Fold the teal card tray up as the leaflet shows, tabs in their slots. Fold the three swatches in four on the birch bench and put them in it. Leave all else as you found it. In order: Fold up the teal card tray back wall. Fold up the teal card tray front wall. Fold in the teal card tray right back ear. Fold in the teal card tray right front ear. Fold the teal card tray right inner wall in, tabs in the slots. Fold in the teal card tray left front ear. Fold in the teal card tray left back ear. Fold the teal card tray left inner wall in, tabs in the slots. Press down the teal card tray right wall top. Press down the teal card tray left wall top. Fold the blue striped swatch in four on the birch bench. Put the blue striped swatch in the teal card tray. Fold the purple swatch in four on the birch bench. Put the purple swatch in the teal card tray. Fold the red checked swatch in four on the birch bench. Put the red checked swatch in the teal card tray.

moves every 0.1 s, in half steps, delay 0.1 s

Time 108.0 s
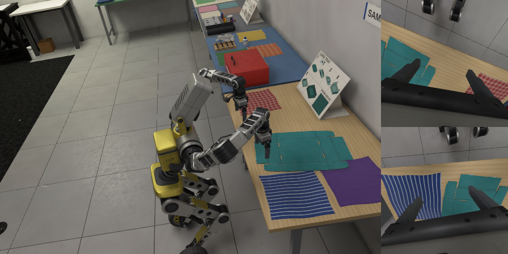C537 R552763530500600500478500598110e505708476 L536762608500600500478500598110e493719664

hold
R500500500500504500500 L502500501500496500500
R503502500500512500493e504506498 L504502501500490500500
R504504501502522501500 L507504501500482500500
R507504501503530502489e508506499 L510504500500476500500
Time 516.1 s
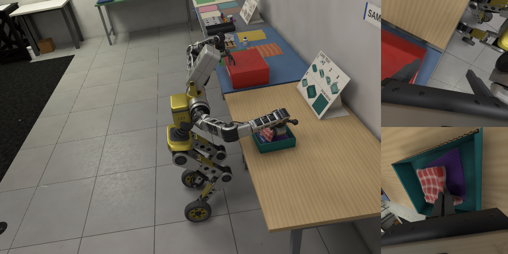C537 R581789588494588546511547412003e515741543 L522747742500600500405500469110e473726782

R502512494
hold
hold
hold
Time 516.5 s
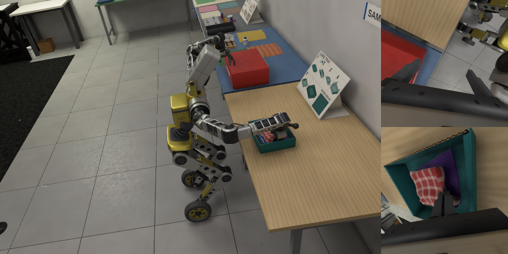C537 R581792587494588546511547412003e515742543 L522747742500600500405500469110e473726782

R500506500497500500500
R500510500493500499500e503508500
R500510500491500498500e501508498
R500508500491500498521e503506500
R500506500493500499500
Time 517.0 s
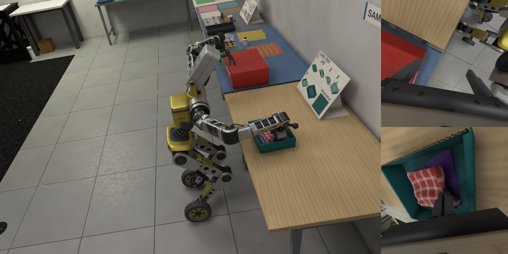C537 R581793587495591542512542410003e516743542 L522747742500600500405500469110e473726782

R501502496493500499500
R500496490484500498500
R501488486474500497500
R503480487470500496500
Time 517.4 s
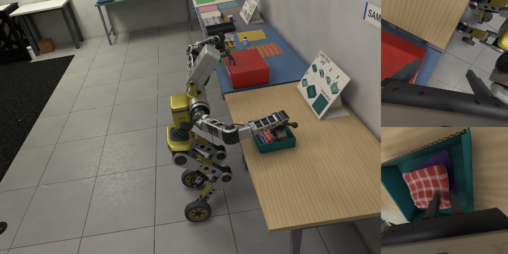C537 R582793586496595532512533406024e516741543 L522747742500600500405500469110e473726782

R503474487468500495500
R500464490471500498503
R499452494476500498511
R501440498478500498500
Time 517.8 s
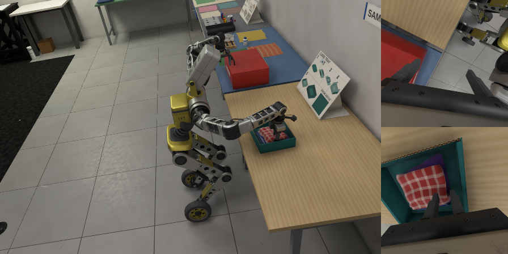C537 R582786583498599511513511401035e518735547 L522747742500600500405500469110e473726782

R500434503481500498510
R499440507e502464520
R499452507
R499474504500500500500
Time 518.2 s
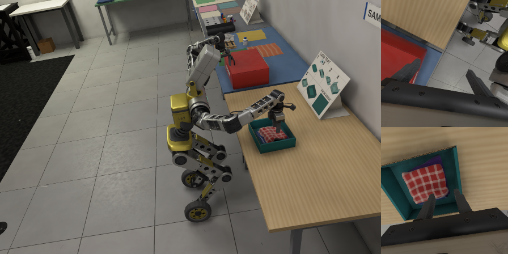C537 R582773584500600500513500401045e519728551 L522747742500600500405500469110e473726782

hold
R500500500
hold
R500498500500500500509
R495488496
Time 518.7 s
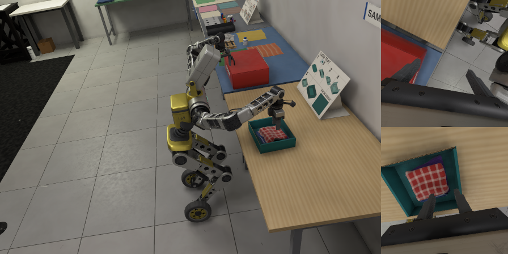C537 R582771584500600500513500401045e519727551 L522747742500600500405500469110e473726782

R491474493500500500518
R483460489
R476452489500500500517
R469450488
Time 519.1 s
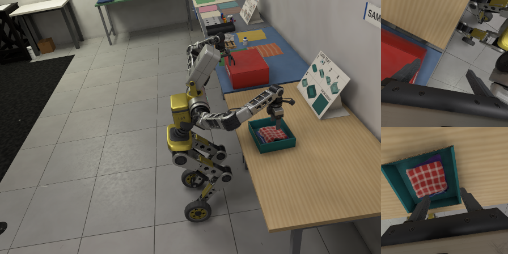C537 R579764583500600500513500401085e516726550 L522747742500600500405500469110e473726782

R466454488500498500506
R463458489500494500500
R459460490499490502507
R455464492499486502500
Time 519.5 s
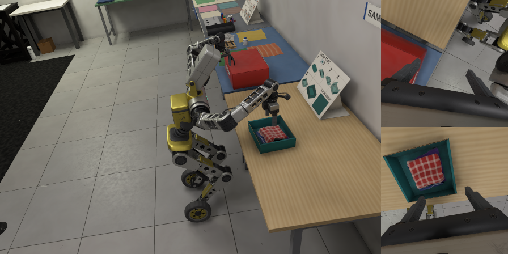C537 R571754580500600500516500401101e511725547 L522747742500600500405500469110e473726782

R452466493500486500506
R448468492500486500500e470498486
R445472492502488501503e459488488
R454480494502490501500e459484493
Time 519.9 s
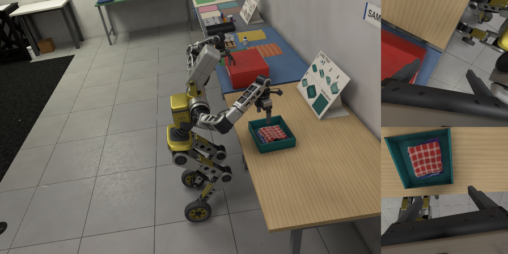C537 R560747578501600500526500404110e504724544 L522747742500600500405500469110e473726782

R467488497499492502500e470488496
R483494499e486492499
hold
hold
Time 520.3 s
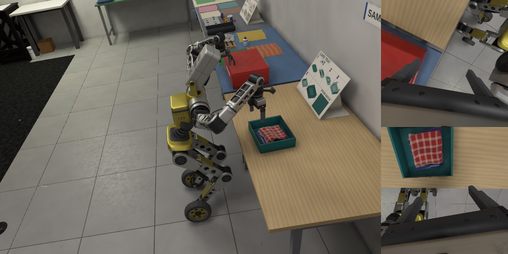C537 R554744578500600500531500405110e500722544 L522747742500600500405500469110e473726782

hold
hold
hold
hold
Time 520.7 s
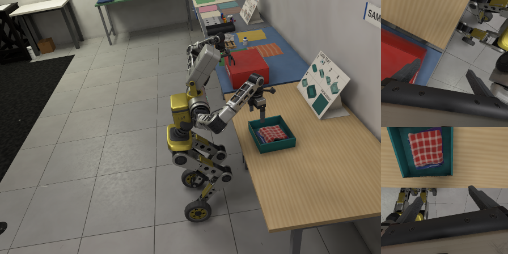C537 R554744578500600500531500405110e500722544 L522747742500600500405500469110e473726782

hold
hold
hold
hold
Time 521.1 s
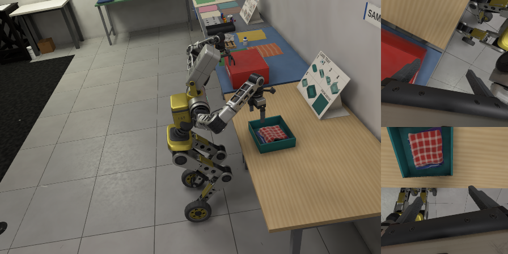C537 R554744578500600500530500405110e500722544 L522747742500600500405500469110e473726782

done
